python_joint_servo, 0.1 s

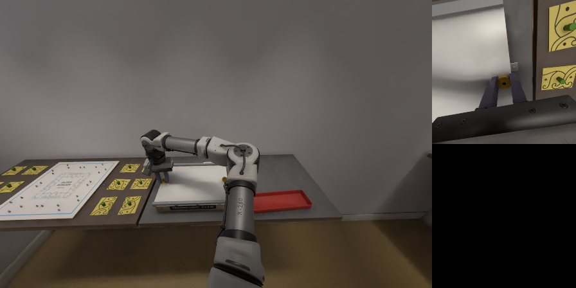R joints 18 100 -94 90 -80 87 64, 735 255 78, -1 0 -100, -14 99 0, 23. Torso joints 628. Base. Camera 259 1 591, 84 1 -54, 1 -100 0
arm.servo_j([0.308, 1.744, -1.638, 1.566, -1.393, 1.511, 1.110])
arm.gripper.move(0.023)
torso.move(0.628)
base.move(0.000, 0.000, 0.000)

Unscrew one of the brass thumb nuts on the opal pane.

arm.servo_j([0.306, 1.720, -1.616, 1.558, -1.415, 1.528, 0.549])
arm.gripper.move(0.000)
